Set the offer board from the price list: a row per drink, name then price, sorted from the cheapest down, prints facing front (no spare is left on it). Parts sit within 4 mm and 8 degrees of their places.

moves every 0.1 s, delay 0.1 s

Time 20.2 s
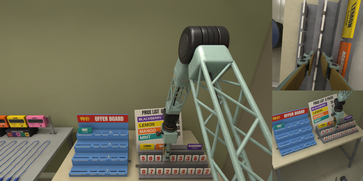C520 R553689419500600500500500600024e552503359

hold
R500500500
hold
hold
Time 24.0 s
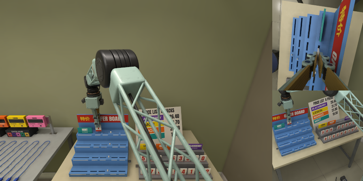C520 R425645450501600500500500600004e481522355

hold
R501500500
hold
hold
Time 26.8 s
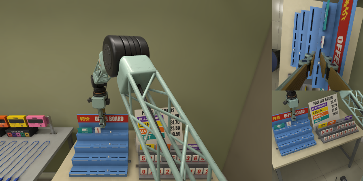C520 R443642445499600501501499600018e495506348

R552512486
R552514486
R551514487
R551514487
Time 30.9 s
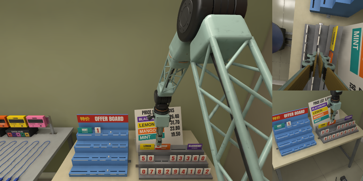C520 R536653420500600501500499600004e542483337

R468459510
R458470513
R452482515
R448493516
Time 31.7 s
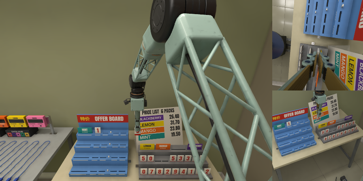C520 R496637433501600499501501600004e522488339

R446502516
R446502517
R446502517
R446501517
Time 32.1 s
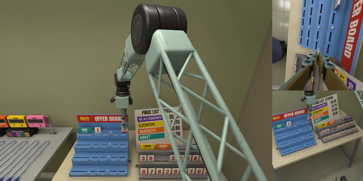C520 R472638440501600499501501600004e509496344

R446502516
R446504516
R448507516
R456513513
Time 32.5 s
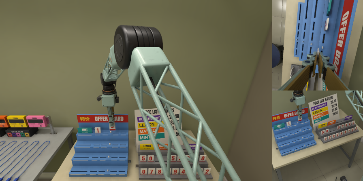C520 R449639447501600499500501600004e496508350

R467519510
R482520506
R493516503
R499509501
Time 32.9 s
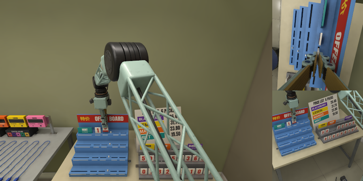C520 R439646450501600499500501600004e489516354

hold
hold
hold
R500502500
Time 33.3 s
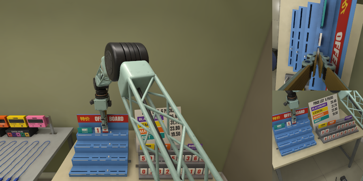C520 R440647450500600500500500600004e490515354

R500505499
R500509499
R500511500
R500510500
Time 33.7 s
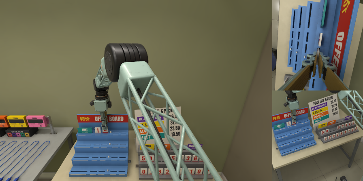C520 R439650450500600500500500600004e489516355

R500508500
hold
hold
hold
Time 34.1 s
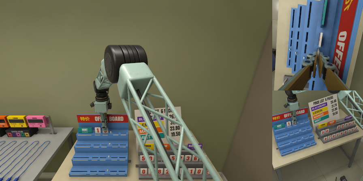C520 R440652450500600500500500600004e489517355

hold
R500501500500500500512
hold
hold
hold
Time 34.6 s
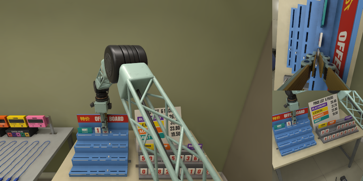C520 R440652450500600500500500600018e489517355

R500494500
R500485500
R504478498
R509475496
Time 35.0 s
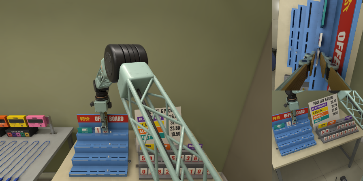C520 R440648450500600500500500600018e490515354

R520481492
R533492486
R543505483
R546514481
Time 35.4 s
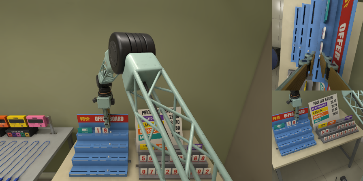C520 R451642445500600501500499600018e498504349

R547520480
R546522480
R546522481499500499506
R546524481
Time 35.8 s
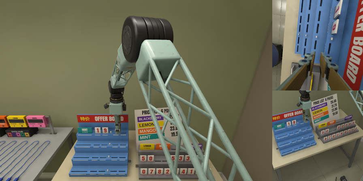C520 R471651436499600501500499600018e509498346

R546525481
R545526482
R544528482
R543529482
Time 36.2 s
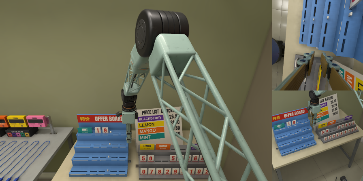C520 R492663428499600501500499600024e518496347

R540531483
R537534484
R529536488
R518534492
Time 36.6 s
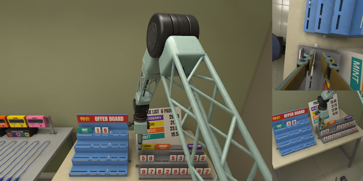C520 R509678421499600500500500600024e526499353

R508528496
R502521498
R500512501
R500504500
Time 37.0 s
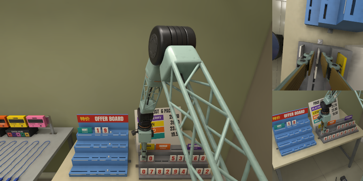C520 R512689419499600500500500600024e525505358

hold
hold
hold
R500500500500500500476
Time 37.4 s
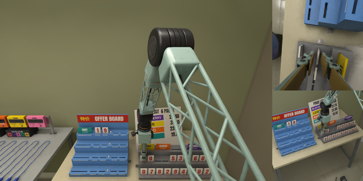C520 R512689419500600500500500600024e525505358

hold
hold
hold
hold
hold
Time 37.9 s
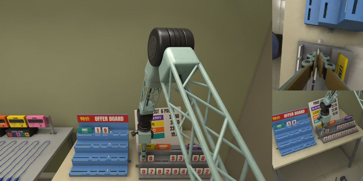C520 R512689419500600500500500600005e525505358

hold
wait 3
R500493500
R499485501
R498474501
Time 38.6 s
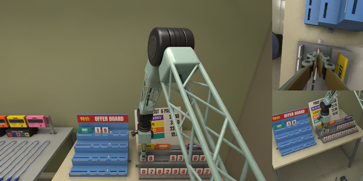C520 R512687419500600500500500600004e526503356

R495465503
R489458506
R482457510
R475461514
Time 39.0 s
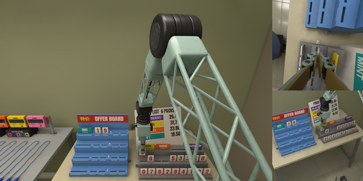C520 R508671421500600501500499600004e525494347

R471465518
R466471521
R464474521
R461477523
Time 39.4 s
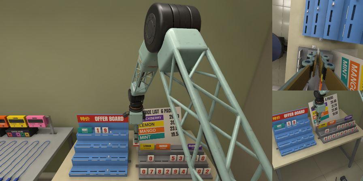C520 R495656429501600500500500600004e518493344

R460480524
R459483524
R459483524
R460486524
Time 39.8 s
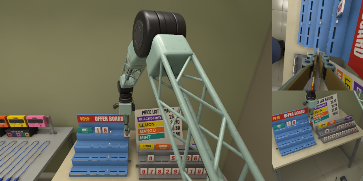C520 R478646440501600499500501600004e510499347

R462491523
R468498519
R476505514
R487510508
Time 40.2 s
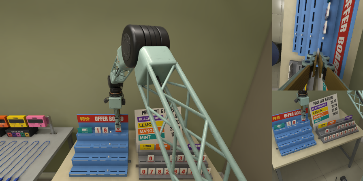C520 R463643448501600499500501600004e502507352

R494512504
R499508501
hold
hold
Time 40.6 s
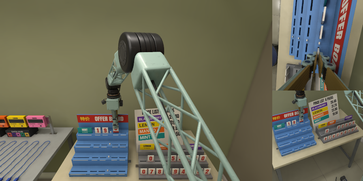C520 R460647450500600500500500600004e502508353

hold
R499503500
R499505500
R500509500
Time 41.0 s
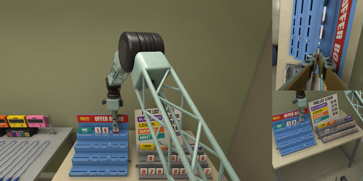C520 R460647450500600500500500600004e501509354

R500511500
R500510500
R500507499
R500502499
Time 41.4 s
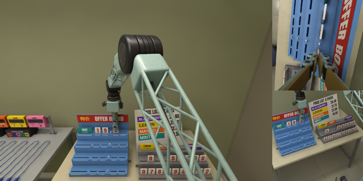C520 R460652450500600500500500600004e501510355

hold
hold
R500501500499500500512
hold
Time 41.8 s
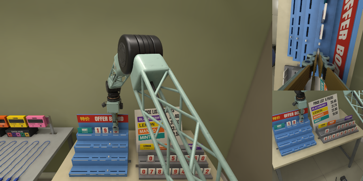C520 R460652450500600500501500600004e501510355

hold
hold
hold
hold
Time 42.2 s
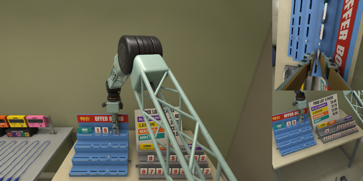C520 R460652450500600500501500600018e501510355

R500495500
R500486500
R503478498
R509474496
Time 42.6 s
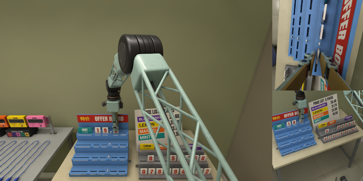C520 R460648450500600500501500600018e502508353

R521479490
R535489484
R545499480
R548506479
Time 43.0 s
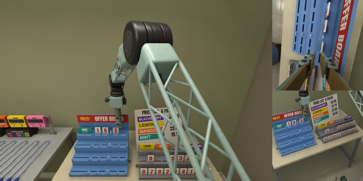C520 R472641444500600501500499600018e510498347

R548511478
R548515478
R548517478499500499506
R546520478
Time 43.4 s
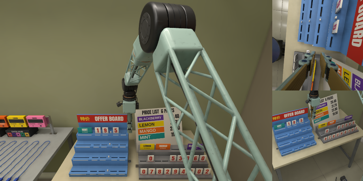C520 R493646434499600501501499600018e522491342

R544523479
R543528481
R540532483
R536536484
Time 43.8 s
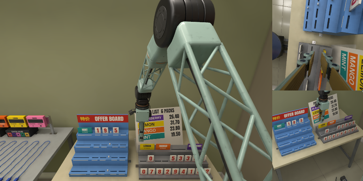C520 R512658425498600501500499600024e531490343

R529542486
R522547489
R514545493
R507538497
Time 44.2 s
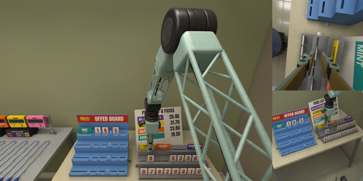C520 R524677419499600500500500600024e535498353

R503529499
R501520499
R500512500
hold
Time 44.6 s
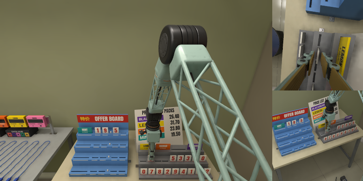C520 R526689419499600499501501600024e534504358

R500501500
hold
hold
R500500500500500500476
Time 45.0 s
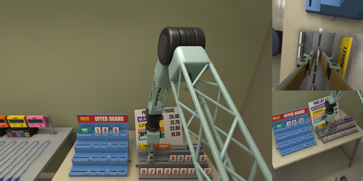C520 R526690419500600500501500600024e534504358

hold
hold
hold
hold
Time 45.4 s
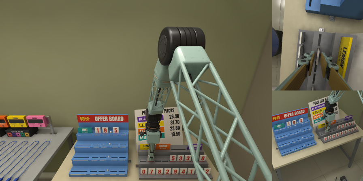C520 R526690419500600500501500600008e534504359

hold
hold
hold
hold
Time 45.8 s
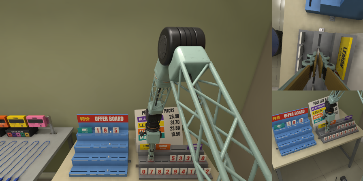C520 R526690419500600500501500600004e534504359

hold
R500492500
R499482500
R497468501
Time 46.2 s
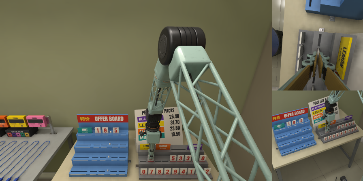C520 R526687419500600500501500600004e534501356

R493459504
R485454509
R476455514
R469459519
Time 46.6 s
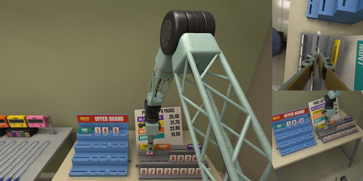C520 R521669422500600501501499600004e532492346

R464464522
R460469524
R457474526
R456478527
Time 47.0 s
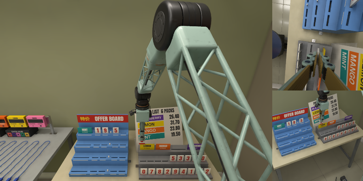C520 R505653432501600499501501600004e524493345

R455480527
R455482527
R456486526
R462494522
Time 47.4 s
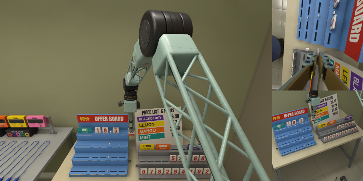C520 R486644443501600499501501600004e514499349

R470502518
R482509511
R492513505
R498509502
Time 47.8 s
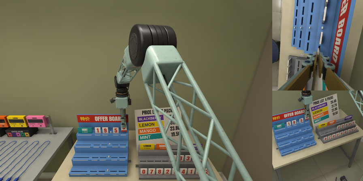C520 R475645450501600499501501600004e509504353

hold
hold
R499503500
R498506500
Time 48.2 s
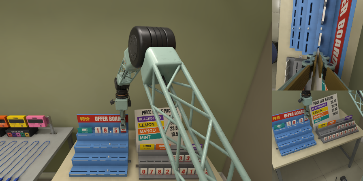C520 R475647450500600500501500600004e509505353

R499510500
R500511500
R500510500
R499511500
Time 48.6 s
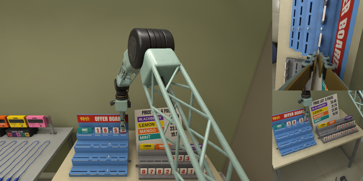C520 R474650450499600500501500600004e509506355

hold
R500501500
hold
hold
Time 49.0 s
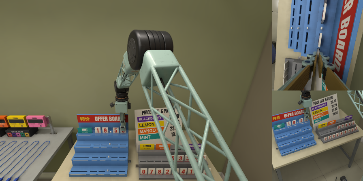C520 R474652450500600500501500600004e509507355

R500501500500500500512
hold
hold
hold
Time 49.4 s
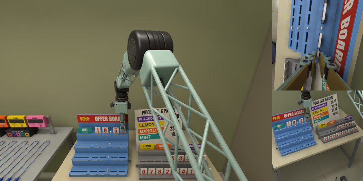C520 R474652450500600500501500600018e509507355

R500495500
R500487500
R502474499
R505462499
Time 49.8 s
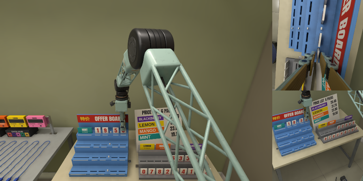C520 R475646450500600500501500600018e510504353

R513457498
R525459496
R536468494
R544479493
